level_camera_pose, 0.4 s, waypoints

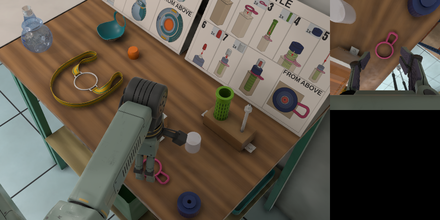R -38 817 457, 0 100 0, -23 0 -97, 76. Camera 863, 0 80 60, 100 0 0
R490704364500600500477500403076

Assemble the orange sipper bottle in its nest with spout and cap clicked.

R490705364500600500477500403076
